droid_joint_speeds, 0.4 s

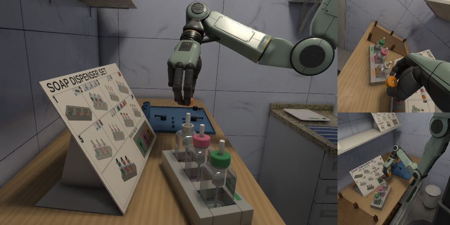R joints 1 11 102 39 -110 -77, 505 114 189, 0 -1 -100, -1 100 -1, 33, tips 19 30 148, 31 82 149, 8 82 150, -14 51 68. Torso joints 795. Base. Camera 295 766 341, 36 -89 -28, -92 -39 4

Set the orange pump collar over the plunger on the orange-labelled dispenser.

[-0.43, 0.06, 0.10, -0.01, -0.01, 0.25, 0.85, 0.000, 0.000, 0.000, 0.000, 0.000, 0.000, 0.000, 0.000, 0.000, 0.000, 0.000, 0.000, 0.000, 0.000, 0.000, 0.000]
